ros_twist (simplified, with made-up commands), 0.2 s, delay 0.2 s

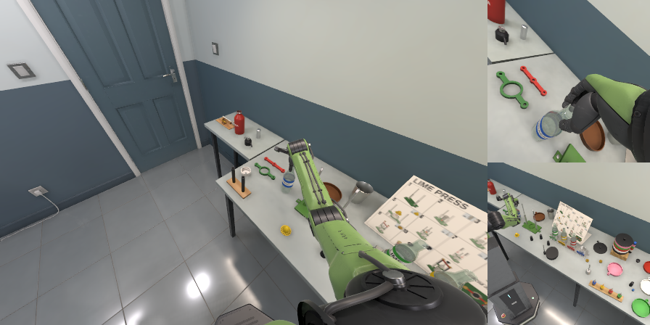R 621 -442 192, 0 0 -100, 67 -74 0, 24, tips 15 24 125, 24 62 126, 6 63 126, -10 40 66. Base. Camera 128 -25 783, 69 -22 -69, -30 -95 0

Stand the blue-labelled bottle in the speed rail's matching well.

twist: {linear: {x: 0.000, y: 0.000, z: 0.000}, angular: {x: 0.00, y: 0.00, z: 0.00}}
gripper: {position: 0.006}
thumb: {thumb_x: 0.000, thumb_y: 0.028, thumb_z: -0.012}
index: {index_x: -0.002, index_y: -0.012, index_z: -0.008}
middle: {middle_x: 0.000, middle_y: -0.017, middle_z: -0.008}
ring: {ring_x: 0.000, ring_y: 0.000, ring_z: 0.000}
cmd_vel: {linear: {x: 0.000, y: 0.000}, angular: {z: 0.00}}
